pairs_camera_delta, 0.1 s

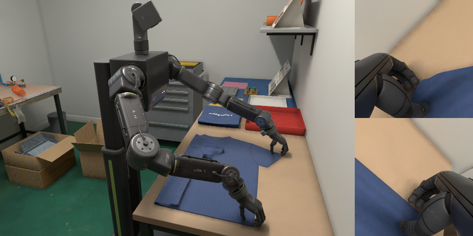R 259 359 928, -2 93 38, 95 13 -28, 30, tips 12 18 104, 18 60 105, 3 61 105, -11 61 102, -23 62 92. L 520 183 1354, -2 92 38, -95 -14 28, 33, tips 13 -17 104, 17 -62 105, 3 -62 105, -11 -62 102, -23 -64 92. Base. Camera 1496, -2 -93 -37

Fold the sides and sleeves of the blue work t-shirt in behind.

R: position x=-2 y=+3 z=+2 rotation rx=+0.0 ry=-0.2 rz=+0.3 grip=-11 thumb thumb_x=+1 thumb_y=+11 thumb_z=-2 index index_x=+0 index_y=-4 index_z=-1 middle middle_x=+1 middle_y=-3 middle_z=+0 ring ring_x=+0 ring_y=-4 ring_z=+0 little little_x=+0 little_y=-5 little_z=+0 | L: position x=-2 y=+2 z=+2 rotation rx=+0.2 ry=-0.1 rz=+0.3 grip=-12 thumb thumb_x=+0 thumb_y=-11 thumb_z=-2 index index_x=+0 index_y=+5 index_z=+0 middle middle_x=+0 middle_y=+3 middle_z=+0 ring ring_x=+0 ring_y=+5 ring_z=+0 little little_x=+0 little_y=+4 little_z=+0 | base forward=+0 left=+0 turn_left=+0.0
